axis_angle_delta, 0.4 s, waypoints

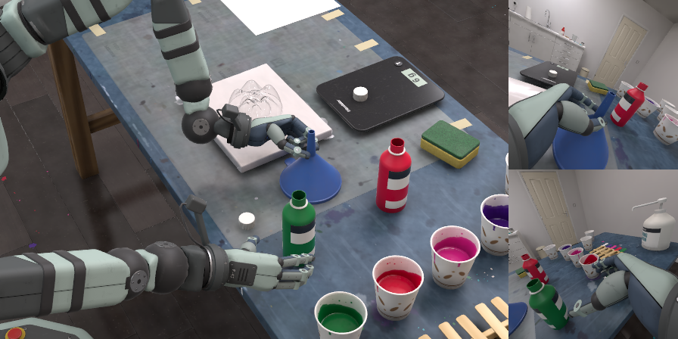R 630 18 143, 20 85 -50, 97 -23 0, 78, tips 13 -6 104, 17 85 106, 4 85 106, -10 85 102. L 605 316 81, 88 -40 -26, -41 -91 0, 6, tips 13 -26 104, 13 -51 105, 5 -37 56, -8 -34 51. Camera 849 -787 1104, -22 69 -69, 96 27 -3

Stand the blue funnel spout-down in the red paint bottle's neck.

right position: 0.0 0.0 0.0; gripper: 7.9; thumb: 0.0 0.0 0.0; index: 0.0 0.0 0.0; middle: 0.0 0.0 0.0; ring: 0.0 0.0 0.0
left position: 0.4 -0.1 3.8; rotation: -0.89 0.13 0.43 4.8; gripper: 0.0; thumb: 0.1 -1.5 -0.5; index: 0.3 1.4 -0.5; middle: 0.0 -0.1 -0.3; ring: 0.0 -0.1 -0.2
